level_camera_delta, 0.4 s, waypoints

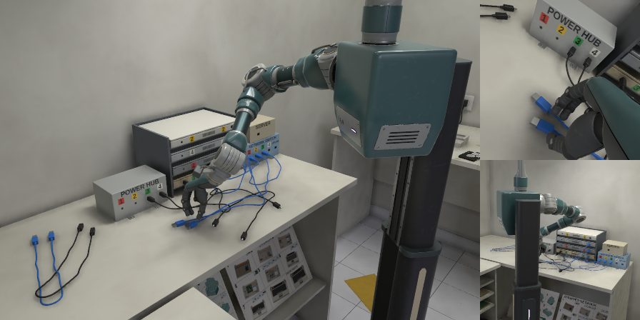R -146 596 1022, -11 98 -14, -76 1 65, 25, tips 15 27 124, 24 66 125, 6 67 125, -10 40 66, -21 39 60. Base. Camera 639, 0 38 92, 100 1 0

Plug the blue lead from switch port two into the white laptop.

R495527496500502500501t500499500i500500500m500501500r500500499l500500500 B500500500
